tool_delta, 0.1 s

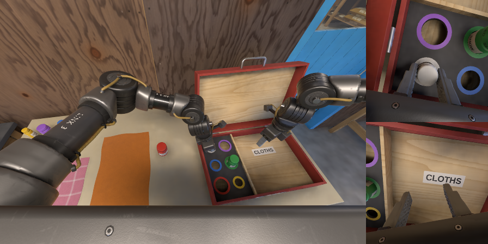R 370 548 295, 0 100 0, 87 0 50, 57. L 138 610 300, 37 93 6, 16 0 -99, 34. Base. Head 0 54. Camera 674, 0 81 59, 100 0 0

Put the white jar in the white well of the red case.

R500500500 L500500500500500500467 B500500500
